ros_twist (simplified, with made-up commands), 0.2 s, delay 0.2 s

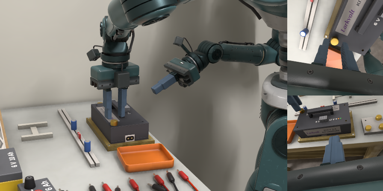R 362 29 99, 56 68 -47, 78 -63 1, 0. L 391 248 92, 1 -1 -100, -59 -80 0, 26. Base. Camera -40 1138 451, 35 -89 -30, -93 -38 3

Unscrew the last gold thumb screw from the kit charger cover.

right_twist: {linear: {x: 0.000, y: 0.000, z: 0.000}, angular: {x: 0.00, y: 0.00, z: 0.00}}
right_gripper: {position: 0.000}
left_twist: {linear: {x: -0.001, y: 0.000, z: -0.020}, angular: {x: 0.04, y: -0.02, z: -0.23}}
left_gripper: {position: 0.026}
cmd_vel: {linear: {x: 0.000, y: 0.000}, angular: {z: 0.00}}
